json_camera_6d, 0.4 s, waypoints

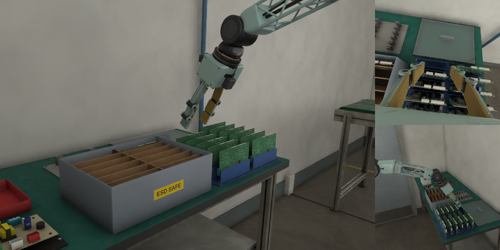R 29 -20 1161, -37 76 54, 70 -16 70, 86. Base. Camera 1160, 2 -97 -24
{"arm": {"position": [0.029, -0.020, 1.161], "rotation": [-0.617, -0.631, 0.470, 0.695, -0.158, 0.701], "gripper": 0.086}, "base": [0.000, 0.000, 0.000]}

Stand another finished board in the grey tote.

{"arm": {"position": [0.029, 0.005, 1.167], "rotation": [-0.609, -0.633, 0.478, 0.705, -0.156, 0.692], "gripper": 0.086}, "base": [0.000, 0.000, 0.000]}
